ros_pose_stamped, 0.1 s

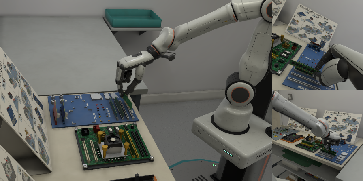R 454 -274 79, 26 9 -96, 88 -43 20, 0, tips 21 60 175, 24 77 178, 10 64 89, -14 61 79, -31 60 72. Base. Camera 1209 690 791, -56 -66 -49, -80 60 11
pose: {position: {x: 0.4541, y: -0.2736, z: 0.0794}, orientation: {x: 0.834, y: 0.534, z: 0.134, w: 0.035}}
gripper: {position: 0.0000}
thumb: {thumb_x: 0.0212, thumb_y: 0.0595, thumb_z: 0.1751}
index: {index_x: 0.0239, index_y: 0.0771, index_z: 0.1775}
middle: {middle_x: 0.0095, middle_y: 0.0642, middle_z: 0.0892}
ring: {ring_x: -0.0141, ring_y: 0.0612, ring_z: 0.0794}
little: {little_x: -0.0314, little_y: 0.0597, little_z: 0.0721}
base: {forward: 0.0000, left: 0.0000, turn_left: 0.000}

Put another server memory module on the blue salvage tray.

pose: {position: {x: 0.4445, y: -0.2902, z: 0.0500}, orientation: {x: 0.832, y: 0.538, z: 0.134, w: 0.034}}
gripper: {position: 0.0003}
thumb: {thumb_x: 0.0233, thumb_y: 0.0753, thumb_z: 0.1693}
index: {index_x: 0.0255, index_y: 0.0613, index_z: 0.1717}
middle: {middle_x: 0.0095, middle_y: 0.0642, middle_z: 0.0890}
ring: {ring_x: -0.0143, ring_y: 0.0615, ring_z: 0.0788}
little: {little_x: -0.0302, little_y: 0.0594, little_z: 0.0723}
base: {forward: 0.0001, left: 0.0000, turn_left: 0.000}
